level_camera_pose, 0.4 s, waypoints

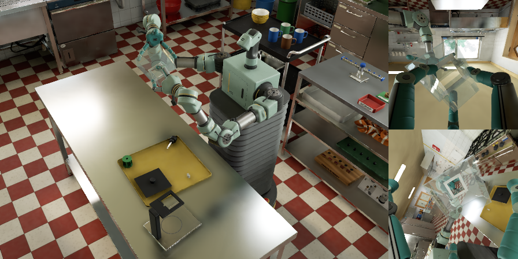R -178 905 1598, 18 16 -97, -5 99 16, 142, tips 0 -104 131, 90 52 133, -90 52 133. L -157 939 1432, -56 7 82, -70 49 -52, 62, tips 0 35 145, 36 -21 146, -35 -20 146. Base. Camera 1453, 0 66 75, 100 0 0
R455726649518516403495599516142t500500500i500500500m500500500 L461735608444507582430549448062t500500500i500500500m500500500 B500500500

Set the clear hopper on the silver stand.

R454728645524513404496599512142t500500501 L461735608444507582430549448047t500497499i473503493m525504493
